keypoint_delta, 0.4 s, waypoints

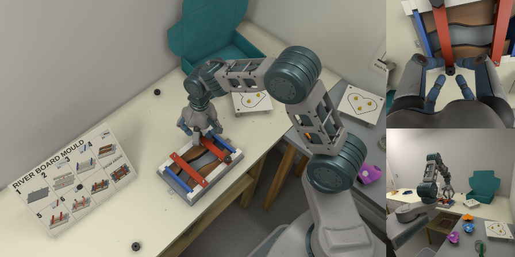R 13 981 636, 0 100 0, -99 0 17, 43, tips 0 -31 157, 31 0 157, 0 31 157, -30 0 157. Base. Camera 1049, -1 83 56, 100 1 0

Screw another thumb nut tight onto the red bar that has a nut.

R500500500491500553510500447t500500500i500500500m500500500r499500500 B500500500
